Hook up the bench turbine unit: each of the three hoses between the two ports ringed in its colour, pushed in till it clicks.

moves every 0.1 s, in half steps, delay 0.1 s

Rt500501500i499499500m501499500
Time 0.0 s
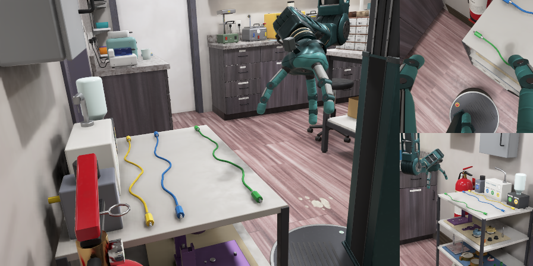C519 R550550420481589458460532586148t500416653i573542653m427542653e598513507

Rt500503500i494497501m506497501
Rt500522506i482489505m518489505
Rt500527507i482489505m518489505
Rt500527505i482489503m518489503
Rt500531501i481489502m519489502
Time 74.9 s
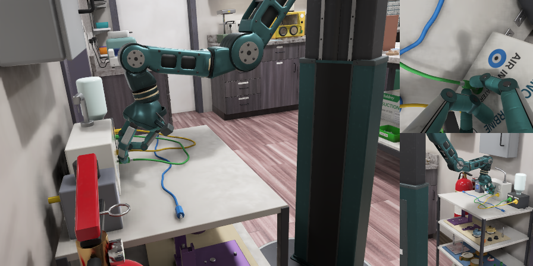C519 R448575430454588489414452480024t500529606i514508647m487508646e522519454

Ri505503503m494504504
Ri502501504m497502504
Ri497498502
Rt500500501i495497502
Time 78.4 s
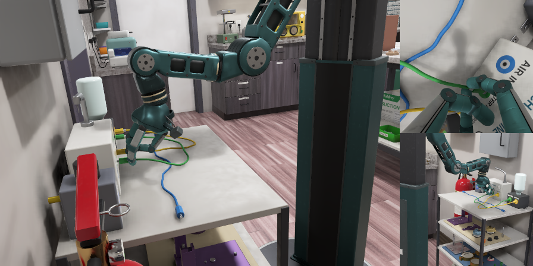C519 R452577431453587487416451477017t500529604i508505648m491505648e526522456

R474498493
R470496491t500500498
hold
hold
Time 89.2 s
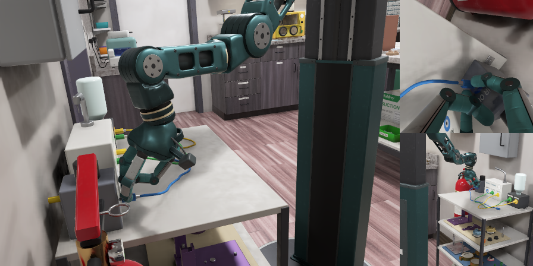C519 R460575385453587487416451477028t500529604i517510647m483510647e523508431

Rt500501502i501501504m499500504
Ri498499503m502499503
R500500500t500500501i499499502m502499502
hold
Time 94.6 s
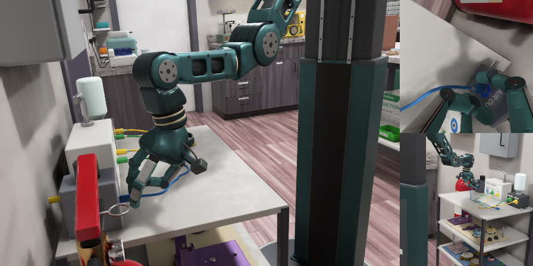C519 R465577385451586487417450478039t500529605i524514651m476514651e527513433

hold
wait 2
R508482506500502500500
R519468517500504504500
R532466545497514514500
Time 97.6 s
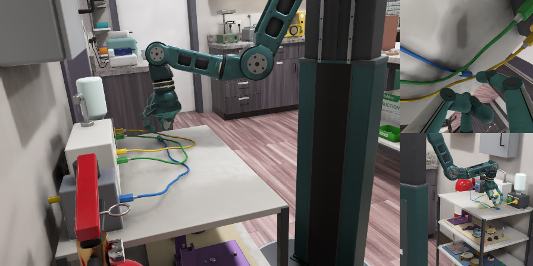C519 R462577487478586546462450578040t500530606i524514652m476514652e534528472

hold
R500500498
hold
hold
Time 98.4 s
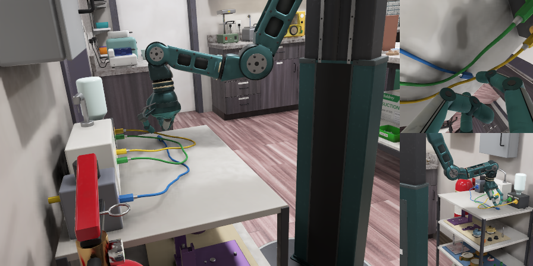C519 R462577487478586545463450578040t500530606i524514652m476514652e534528472

R491494514500498500500
R483488527500498498500
R479494539
R478506543
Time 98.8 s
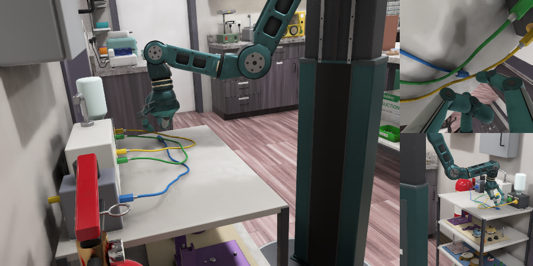C519 R461576489478587545462450578040t500530607i524514652m476514652e532527473

R487524528
R496536508
R506534488
R511524478
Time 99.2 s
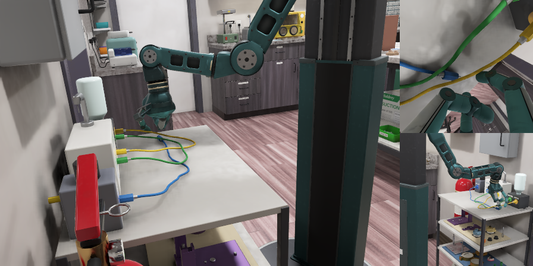C519 R458580495478587545461450578040t500530606i524514652m476514652e529525476

R513514472
R513506472
R515502473
R513502474
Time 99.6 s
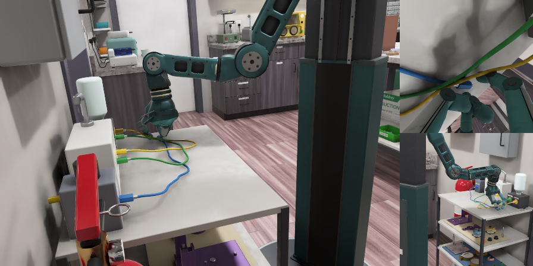C519 R460584490478587545462450578040t500530607i524514652m476514652e532527474

R509502484
hold
hold
hold
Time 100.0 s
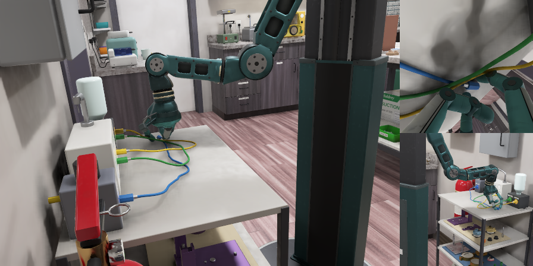C519 R462584487478587545462450578040t500530606i524514652m476514652e534528472

hold
hold
Ri492496501m508496501
Ri484491493m516491493
Ri484491492m516491492
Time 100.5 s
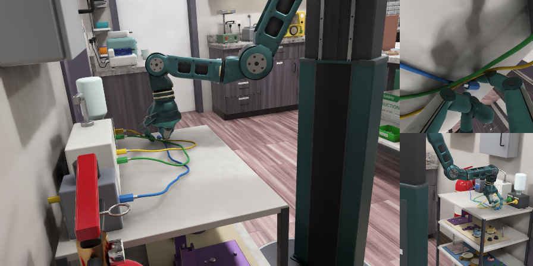C519 R462584487478587545462450578039t500530606i523513653m477513653e534528473

Ri484491491m516491491
Ri485491490m515491490
hold
hold
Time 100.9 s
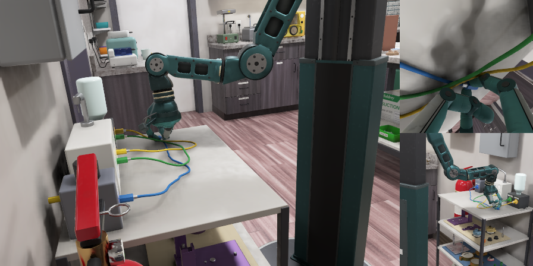C519 R462584487478587545461450578022t500530607i513507648m488507648e534528472

hold
hold
Rt500499498
hold
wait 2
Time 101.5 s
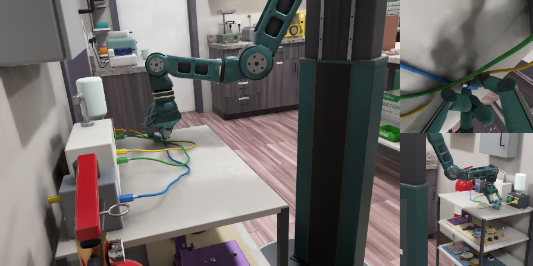C519 R462584487478587545461450578022t500529605i513507648m488507648e534528472

hold
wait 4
R516490503502496502500
R532482505504494502500
R552482506506490504500
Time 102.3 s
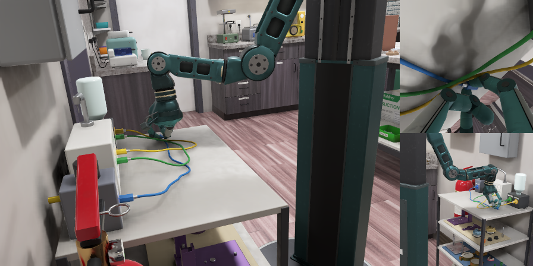C519 R464583487477586545461449577021t500529605i513507648m488507648e535528472

R568488504510486506500
R588494505514478509500
R602496502516474511500
R607498488518468513500
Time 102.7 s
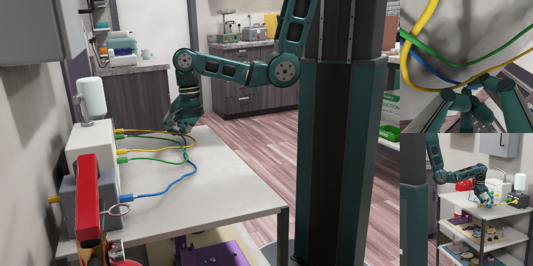C519 R479581488466581548454442567021t500529605i513507648m488507648e552534472

R601498470516462513500
R584498443514458513500
R567498420510454510500
R549500408508452508500
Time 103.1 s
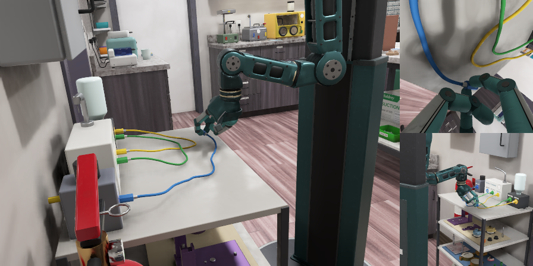C519 R498580480446572543444431546021t500529605i513507648m488507648e581535473

R533500419504460506500
R516500453502478504500
hold
hold
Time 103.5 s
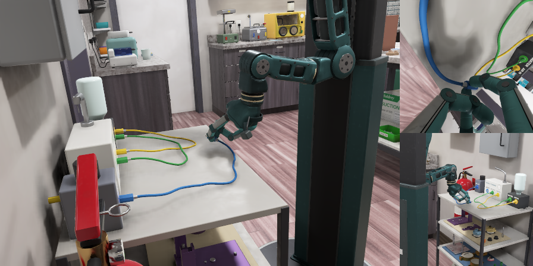C519 R504579466434568532438427530021t500529605i513507648m488507648e591533480

hold
R485498483498492496500
R469496469498486494500
R459496460498482492500
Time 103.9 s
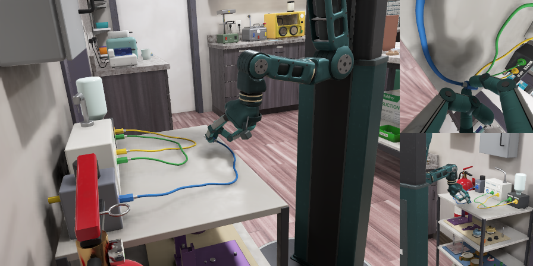C519 R502579464434570529436428528021t500529605i513507648m488507648e589533480

R458496456500480492500
R458496456500480490500
R458494456498482490500
R457494458498482492500
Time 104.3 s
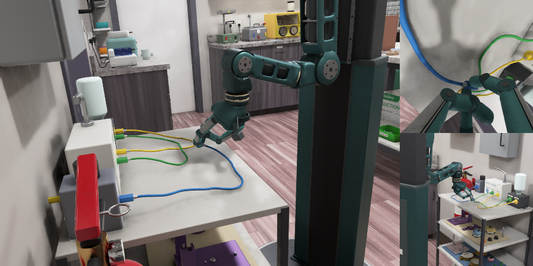C519 R493579455436574520428433519021t500529605i513507648m488507648e578536475

R458494456498480494500
R458496456500480494500
R458496456500480494500
R458496456500482496500
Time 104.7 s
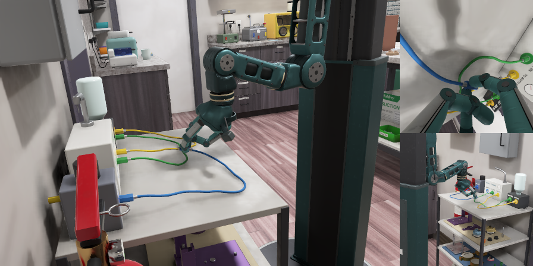C519 R484578445437577511423436509021t500529605i513507648m488507648e567536469

R457494458498482498500
R459494458498480500500
R459494458498480500500
R458496456500480498500
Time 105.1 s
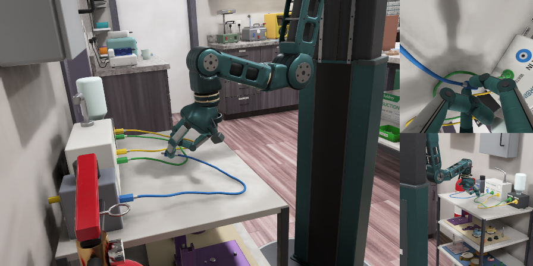C519 R476577436437578501422438498021t500529605i513507648m488507648e557535464

R458496456500480496500
R458494456498482494500
R458494456498482492500
R458494456498480490500
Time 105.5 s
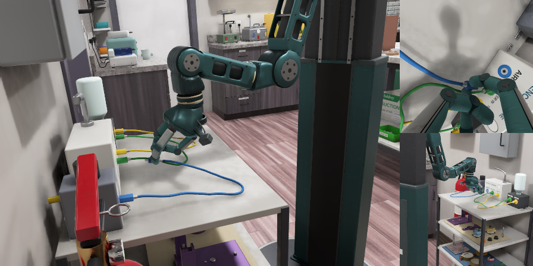C519 R467576426441580492421440488021t500529605i513507648m488507648e546532459

R459494458498480490500
R465496467500486492500
R471496475500490492500
R477498483500494492500
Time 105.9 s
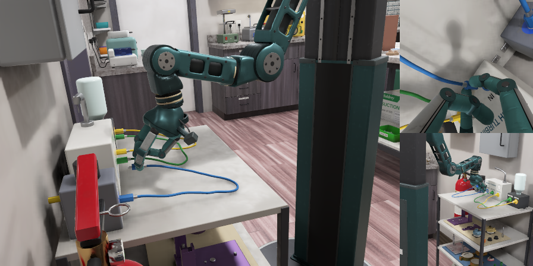C519 R459575418447584486419445478021t500529605i513507648m488507648e535526453

R478498489502496492500
R480500493502498494500
R480498495502500494500
R482498495
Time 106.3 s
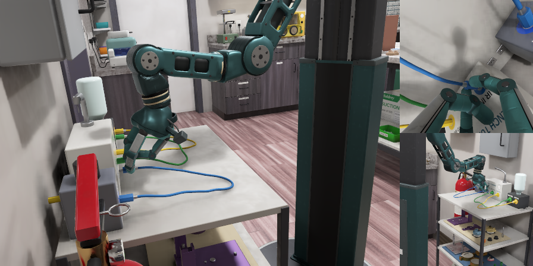C519 R454575416452587485417450476021t500529605i513507648m488507648e527521450

R484496495500500496500
R486496497500500498500
hold
hold
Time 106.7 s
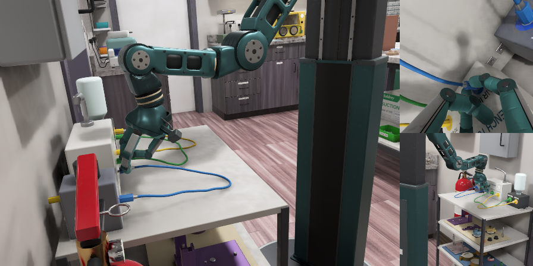C519 R453575416455588486415453475021t500529605i512507648m488507648e523518448

Rt500501501i502501498m498501498
Ri507504499m493504499
Rt500501502i507504499m493504499
R500502500t500500501i510506501m491505500
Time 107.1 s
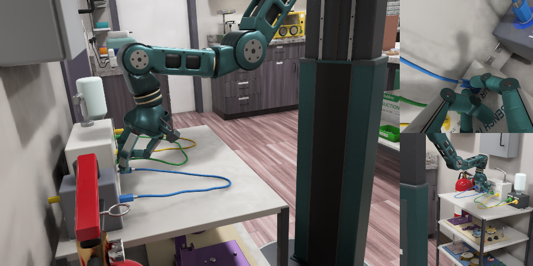C519 R452574415455588486415453475027t500530606i516509647m485509647e523517448

Rt500499498i505503503m494504503
Ri501500504m498501504
Ri497498503m502499503
Ri498499503m501499503
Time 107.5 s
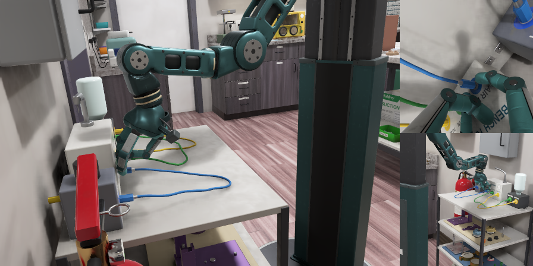C519 R452574415455588486416452475036t500529604i522513650m478513650e523517448

hold
Rt500500501
R500500500
Rt500501502
R502500500t500501502
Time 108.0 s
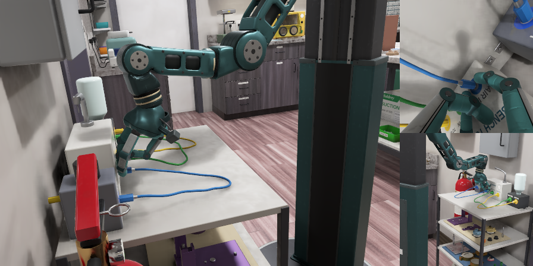C519 R452575415455588486415452475035t500529605i520512652m479512652e523517448

R510504502
R520510507500502502500
R524512509500504504500
R524508507498502504500
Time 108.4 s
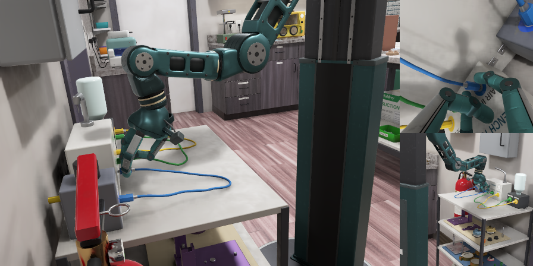C519 R455576416454588486416452476035t500530607i520512652m479512652e525519449

R514504505
R506502502
hold
hold
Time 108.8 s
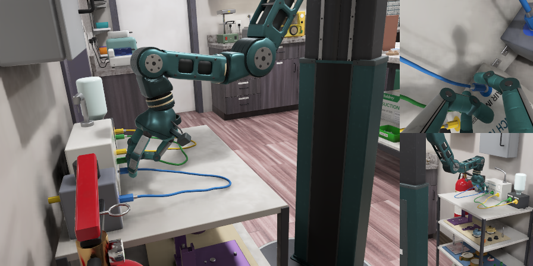C519 R457577417452587486416450477035t500530607i520512652m479512652e529522451

Ri490494498m509495500
Ri484491492m516491492
Ri484491492m516491492
Ri485491490m515491490
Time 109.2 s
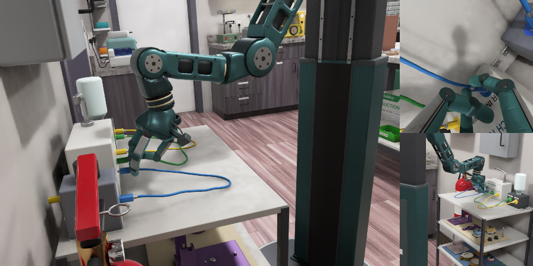C519 R457577417452587486416450477019t500530607i510506648m489506649e529522451

Ri486492490m515492490
Ri486492490
hold
hold
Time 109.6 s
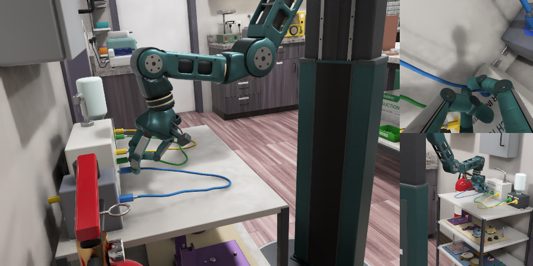C519 R457577417453587486416450477017t500530607i508505647m491505648e529522451

Rt500499498
Rt500499497
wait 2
R494500496502502502500
R490502494
R486500493
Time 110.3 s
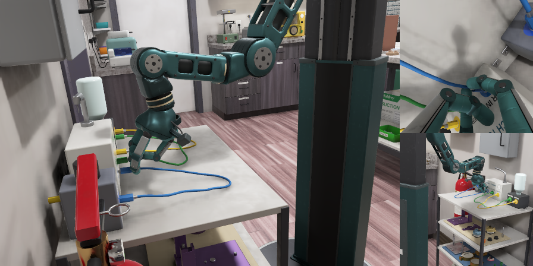C519 R457577417452587487416450477016t500529604i508505647m491505648e529522450

R482498493
R478496493t500501503
R476498493t500501502
R474498493t500500499
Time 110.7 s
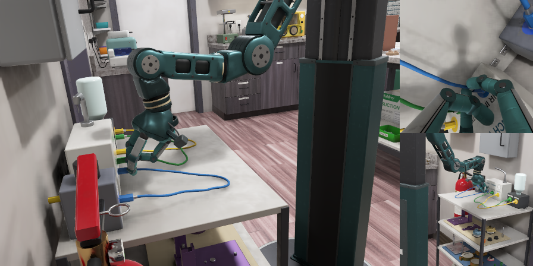C519 R455577416452587487416451477016t500529605i508505647m491505647e527520449

R468498491
hold
hold
hold
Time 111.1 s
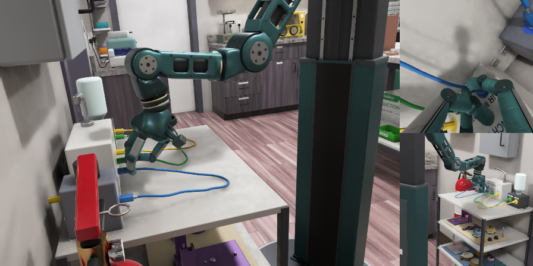C519 R455577416453587488416451477016t500529604i508505646m491505647e525519448

R480500493
R490500498
R500500500t500500503
R506502502
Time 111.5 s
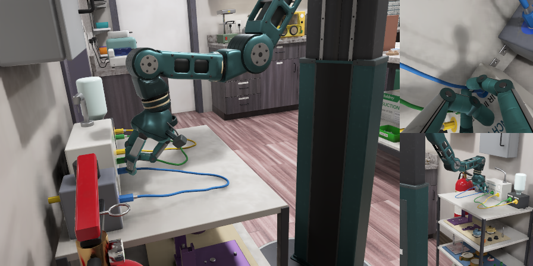C519 R455577416452587487416450477016t500529603i508505646m491505647e526520449

R506502502
Rt500500498
hold
hold
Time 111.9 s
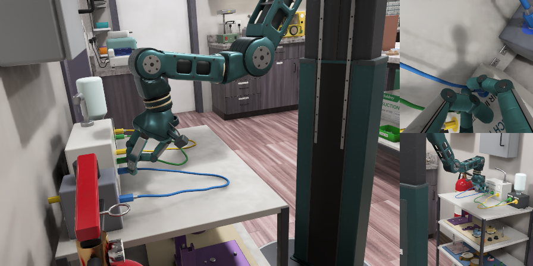C519 R456577416451586487417450478017t500529606i508505647m490506647e528521450

Ri503502499m498501498
Ri507504499m493504499
Rt500500501i507504499m493504499
Ri507504498m493504498
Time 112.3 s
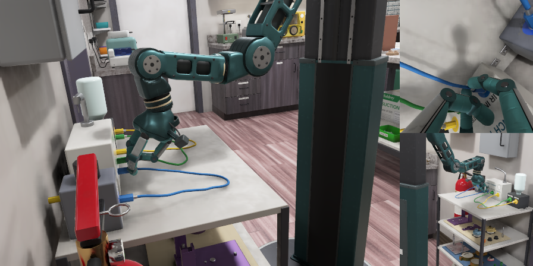C519 R456577416452587487416450477020t500529604i511506646m488507646e528521450

Rt500500502i512507503m488507502
Ri509505505m491505505
Ri504502504m497502504
Rt500500498i501500503m500500503
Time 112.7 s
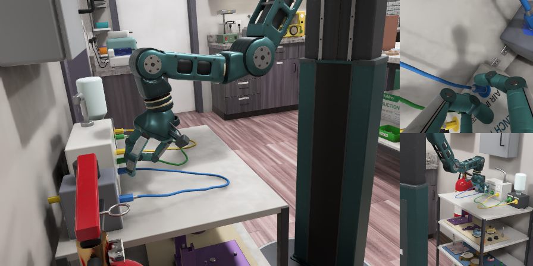C519 R456577416452587487416450477038t500529606i522513648m477513648e528522450

Ri500500503m501500503
hold
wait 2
R510486502498500508500t500500501
R520470505495500518500
